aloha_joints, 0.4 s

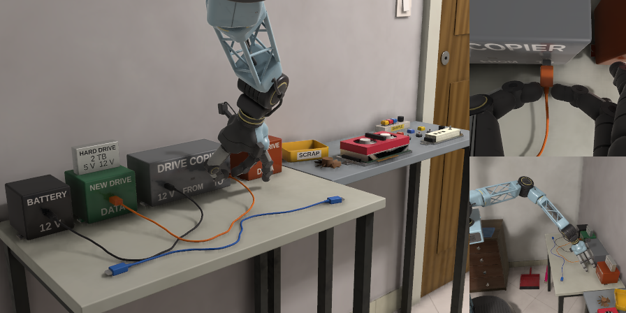R joints -29 85 -59 96 123 41 19, 859 -179 828, 48 -18 -86, -31 -95 3, 10, tips 0 -19 158, 30 94 177, 0 14 161, -30 94 177. Torso joints 648. Camera 56 865 1242, 58 -77 -27, -80 -60 -2
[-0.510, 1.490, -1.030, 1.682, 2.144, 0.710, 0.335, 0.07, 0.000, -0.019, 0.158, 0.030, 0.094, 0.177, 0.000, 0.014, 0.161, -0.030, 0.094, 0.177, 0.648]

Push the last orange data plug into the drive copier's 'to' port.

[-0.503, 1.489, -1.029, 1.668, 2.134, 0.705, 0.343, 0.00, 0.000, -0.010, 0.152, 0.030, 0.095, 0.176, 0.000, 0.001, 0.154, -0.030, 0.094, 0.176, 0.648]
